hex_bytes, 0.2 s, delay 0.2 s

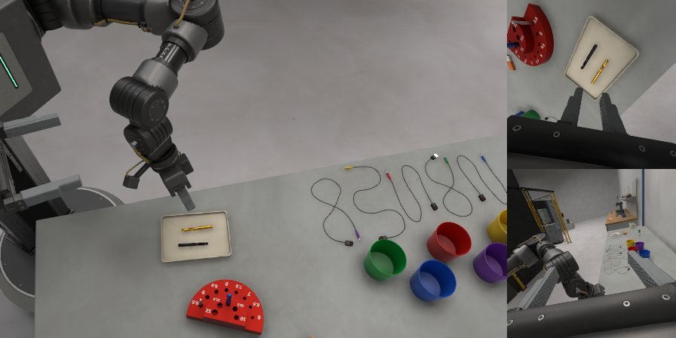R -237 502 342, 88 7 47, 47 1 -88, 110. L -79 839 448, 35 90 -25, -39 38 84, 28. Camera 958, 8 84 54, 100 -9 0

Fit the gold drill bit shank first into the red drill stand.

7FE80480080080080000085B7E58CC6C77B3945BE1
